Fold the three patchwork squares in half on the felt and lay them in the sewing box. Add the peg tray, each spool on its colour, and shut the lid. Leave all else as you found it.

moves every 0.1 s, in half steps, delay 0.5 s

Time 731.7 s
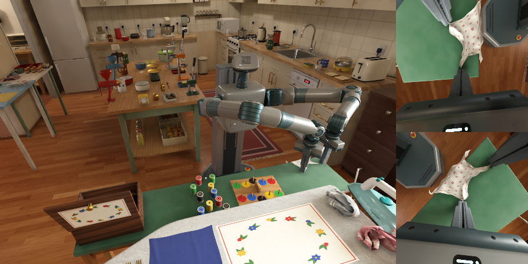C532 R639713470501600499577499436002e557618467 L673713485499600500471500596002e726638552

R495496503500506500500
R492496505500514500500 L500496500
R489496505500518500500
R489496505502520499500
R488496503502522499500 L497496499
R488496503502522499500 L497496499
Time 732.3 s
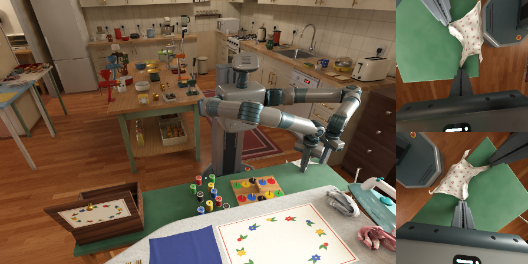C532 R639713470501600499577499436002e557618467 L673713485499600500471500596002e726638552

R487496506500522500500 L499496498
R487496506500522500500
R489496505500522500500 L500496500
R489496505502522499500
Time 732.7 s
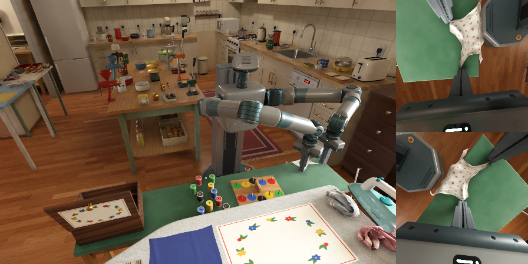C532 R638713471501600499571499429002e556617467 L673713485499600500471500596002e726638552

R489496505502522499500
R487498506500522500500 L498496501
R487498506500522500500 L500496500
R487498506500522500500
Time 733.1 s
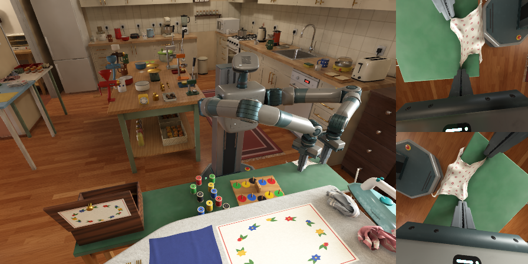C532 R636712471501600499561499421002e555616467 L673713485499600500471500596002e726638552

R489496505500522500500e498488504 L499496498
R489496505500520500500e498488504
R492496503500514500500e499492503
hold
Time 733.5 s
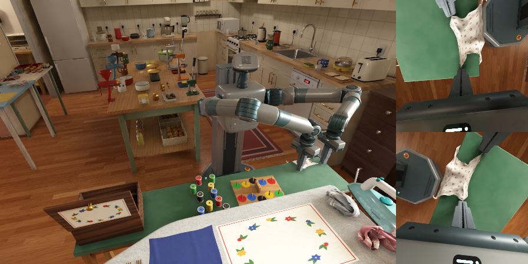C532 R634712472501600500551499414002e554614467 L674712485499600500471500596002e726638552

R497498502
hold
hold
R496498500500502500500
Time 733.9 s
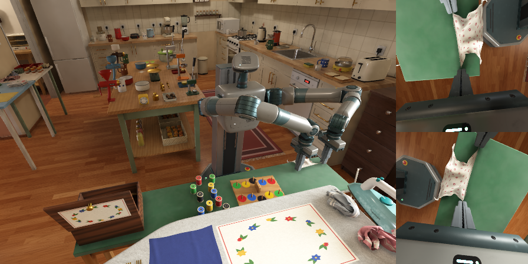C532 R633712472501600500540499408002e553612468 L674712484499600500471500596002e726638552

R493498500499504498500 L499496503
R492498498499506498500
R490498499500506500500
R490498499500506500500
R490498499500506500500
R492498498500506500500
